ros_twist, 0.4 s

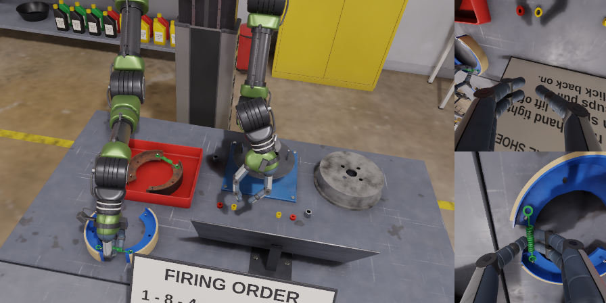R 782 -72 889, 0 0 -100, -100 -7 0, 6, tips 0 -11 144, 12 12 146, -12 12 146. L 628 257 1010, 39 -24 -89, 1 97 -25, 16, tips 0 17 145, 12 -17 147, -12 -16 146. Base. Camera 1348 260 1821, -74 -7 -67, -16 98 7

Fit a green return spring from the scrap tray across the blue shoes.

right_twist: {linear: {x: 0.000, y: 0.000, z: 0.000}, angular: {x: 0.00, y: 0.00, z: 0.00}}
right_gripper: {position: 0.013}
right_thumb: {thumb_x: 0.000, thumb_y: -0.029, thumb_z: 0.008}
right_index: {index_x: 0.000, index_y: 0.029, index_z: 0.008}
right_middle: {middle_x: 0.000, middle_y: 0.028, middle_z: 0.007}
left_twist: {linear: {x: 0.000, y: 0.000, z: 0.000}, angular: {x: 0.00, y: 0.00, z: 0.00}}
left_gripper: {position: 0.017}
left_thumb: {thumb_x: 0.000, thumb_y: 0.000, thumb_z: 0.000}
left_index: {index_x: 0.000, index_y: 0.000, index_z: 0.000}
left_middle: {middle_x: 0.000, middle_y: 0.000, middle_z: 0.000}
cmd_vel: {linear: {x: 0.000, y: 0.000}, angular: {z: 0.000}}
